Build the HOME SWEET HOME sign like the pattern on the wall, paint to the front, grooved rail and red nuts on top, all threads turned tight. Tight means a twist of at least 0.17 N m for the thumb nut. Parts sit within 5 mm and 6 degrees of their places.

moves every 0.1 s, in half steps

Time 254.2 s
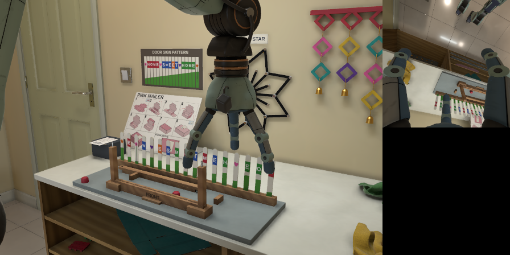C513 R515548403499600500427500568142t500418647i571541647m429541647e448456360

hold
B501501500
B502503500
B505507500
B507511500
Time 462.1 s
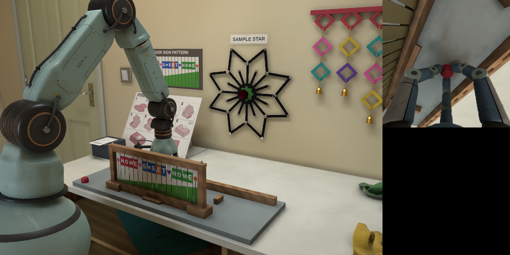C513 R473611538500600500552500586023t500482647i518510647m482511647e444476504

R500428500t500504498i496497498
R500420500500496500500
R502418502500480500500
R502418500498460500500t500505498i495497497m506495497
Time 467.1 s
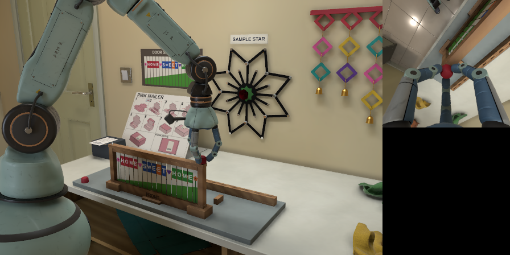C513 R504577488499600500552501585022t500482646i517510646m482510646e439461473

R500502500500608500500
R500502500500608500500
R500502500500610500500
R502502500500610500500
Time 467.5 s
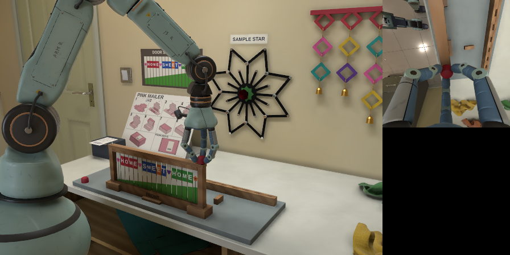C513 R504577488499600499598501521022t500482646i517510646m482510646e439461473

R502502500500610500500i495497499m507496497
R502502500500610500500
R502502500500610498500
R502502500500610498500
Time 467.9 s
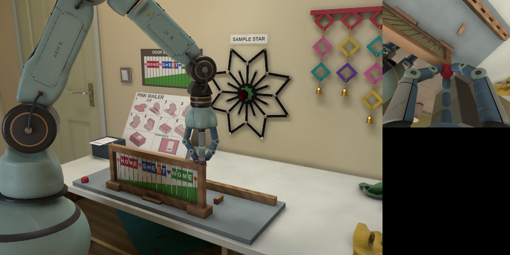C513 R504577489499600499582500443022t500482646i518509646m483510646e439461473

R502502500500610500500
R502502500500610500500
R500502498500608500500t500506498i494499498m506495497
R500502498500610500500
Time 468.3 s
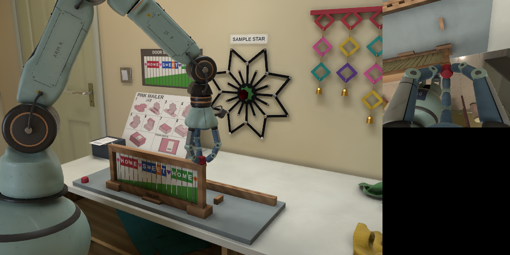C513 R504577488499600500515500401022t500482646i517509647m483510646e439461473

R500502500500610500500
R500502500500610498500
R500502500500610498500
R500502500500610500500
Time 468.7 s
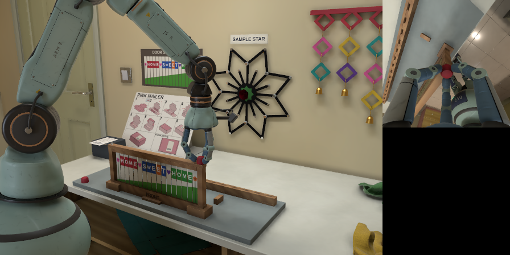C513 R505577488500600500438500422022t500482646i518510647m483510646e439461473

R500504500500604500500
R500504500500564500500
R498502500500522500500
hold
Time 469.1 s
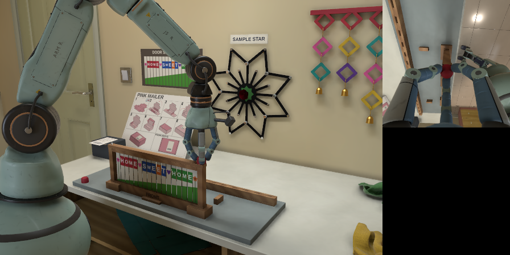C513 R505577488500600500412500452022t500482646i518510647m483510646e439461473

hold
Rt500504498i495499498m504496498
Rt500501499i498500499m501499499
Rt500499500i501501500m499501500
Rt500497500i503502500m497502500
Rt500495500i504503500m496503500
Rt500493500i504503500m495502500
Rt500494500i502502500m498501500
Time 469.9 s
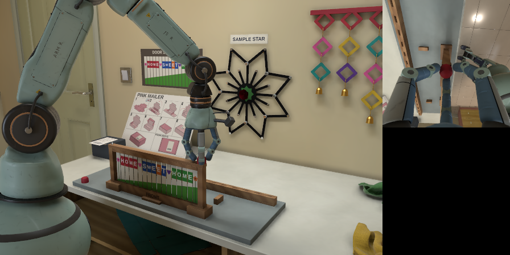C513 R504577488499600500413499451032t500476646i521512646m479513646e439461473

Rt500498500
R500500500500492500500
R500500500500456500500
R500500500500416500500
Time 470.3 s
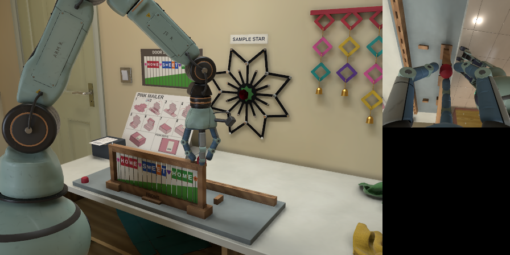C513 R504577488499600500420499440035t500474646i522513646m478513646e439461473

R502500500500396500500
R502500500500392500500
R500500500500392500500
R500500500500390500500
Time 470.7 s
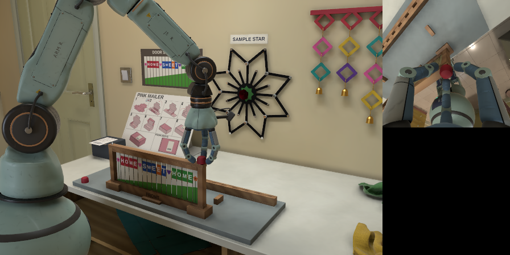C513 R505577488500600500486500401035t500474646i522513646m478513646e439461473

R500500500500390500500m500500501
R500500500500392500500
R500500500500392500500
R500500500500392500500
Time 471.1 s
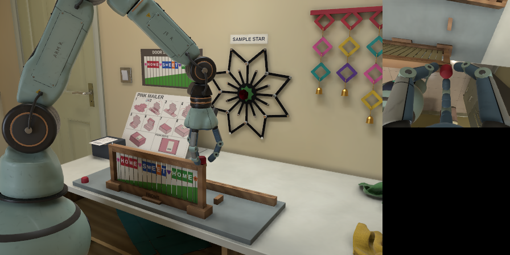C513 R505577488500600500563500422035t500474646i522513646m478513647e439461473

R500500500498392500500
R500500500498392500500
R500500500500390502500
R500500500500392502500
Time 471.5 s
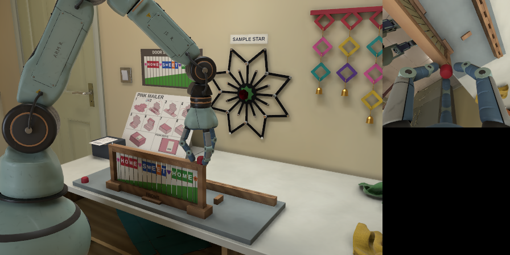C513 R505577488499600500600501491035t500474646i522513646m478513647e439461473

R500500500500390500500
R500500500500390500500
R500500500500392500500
R500500500500392500500
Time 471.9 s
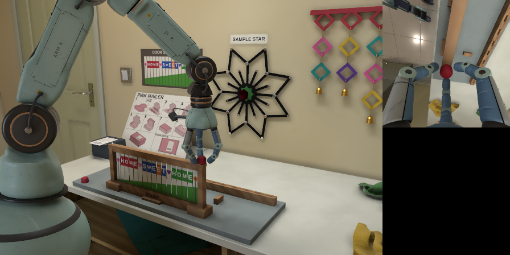C513 R505577488499600500575501566035t500474646i522513646m478513647e439461473

R500500500500392500500
R500500500500392500500
R500500500500390500500
R500500500500390500500
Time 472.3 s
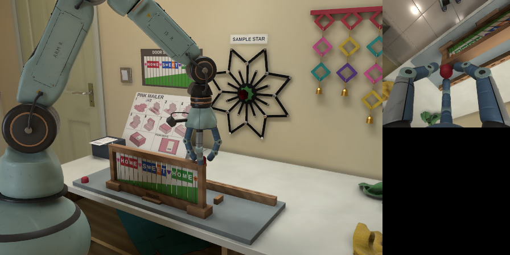C513 R505577488499600500504500600035t500474646i522513646m478513647e439461473

R500500500500390500500
R500500500500392500500
R500500500500392500500
R500500500500392500500
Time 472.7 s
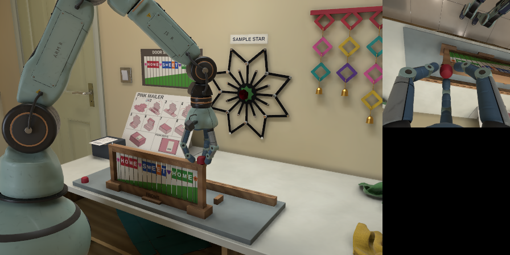C513 R505577488499600500430499571035t500474646i522513646m478513647e439461473

R500500500500392500500
R500500500500398500500
R500500500500430500500
R500500500500466498500
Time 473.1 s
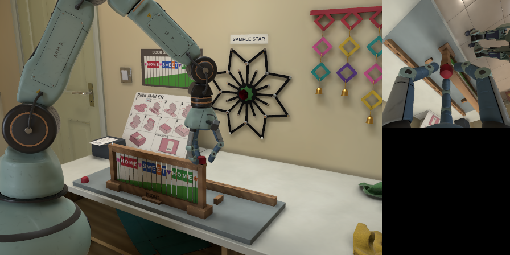C513 R505577488499600500401499511035t500474646i522513646m478513647e440461473

R500500500500488498500
hold
hold
Rt500512500i490494500m510494500
Rt500505499i494496498m507496498
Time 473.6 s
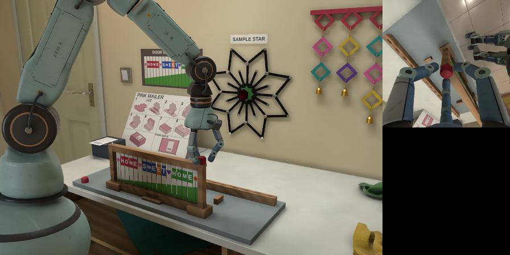C513 R505577488500600500400500505032t500476647i521512647m479512647e439461473

R500502498t500503500i497498500m504497499
Rt500504498i496498498m505497497
Rt500512495i486492494m515492493
Rt500516493i481489490m520489489
hold
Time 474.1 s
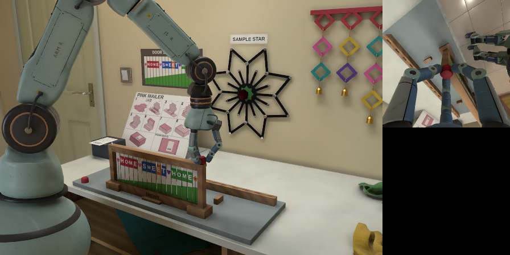C513 R505578488499600500400499505021t500482646i516509646m484509646e439461473

hold
Ri482490490
Ri481489489m519489489
R500498500500524500500m520488489
R500500500500568500500t500515493i480489488m520488488
R500500500500598500500i479489488m521488488
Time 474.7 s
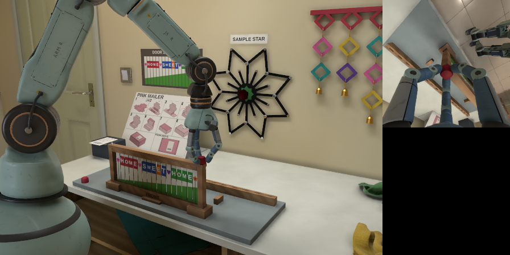C513 R505578488499600500404500528020t500482646i517509646m484509646e439461473

R500500500500608500500t500516492i478489487m522487487
R500500500500608500500t500518491i476487485m524486485
R500500500500608500500t500519490i475487484m525486484
R500500500500610500500
